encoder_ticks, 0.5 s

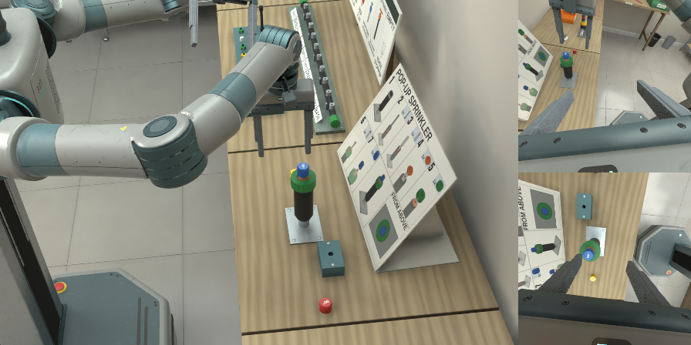R joints 110 34 -100 92 -74 90 151, 642 -188 253, 1 0 -100, -100 7 -1, 90. L joints 67 38 -33 108 -66 88 -5, 536 94 351, -11 -81 -58, -95 -9 31, 128. Torso joints 716. Camera 522 -1356 1258, 4 74 -67, 99 -10 -5
3298,2437,907,3096,1204,3071,3763,90,2808,2479,1674,3279,1294,3049,1989,128,716

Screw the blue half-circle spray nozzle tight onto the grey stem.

3316,2461,915,3154,1221,3083,3799,90,2808,2479,1674,3278,1294,3049,1989,128,716
